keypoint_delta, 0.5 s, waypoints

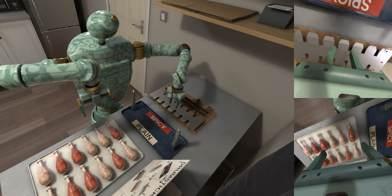R -201 517 468, 0 100 0, 83 0 56, 110. L 212 682 682, 0 100 0, -64 0 76, 44. Base. Camera 754, 4 68 73, 100 -6 0

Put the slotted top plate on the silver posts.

R500500500 L500543502500500499500500499 B500500500
